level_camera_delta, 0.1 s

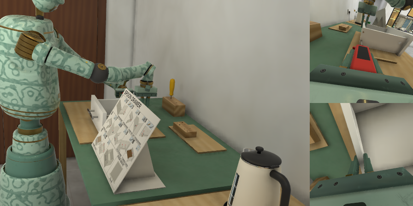R -20 547 1736, -3 100 -1, -94 -3 -33, 14. L -123 582 2022, 33 13 -93, -94 -2 -34, 42. Base. Camera 644, 2 28 96, 100 -7 0

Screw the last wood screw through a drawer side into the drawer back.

R496504511501500500487 L504500488499500499490 B500500500
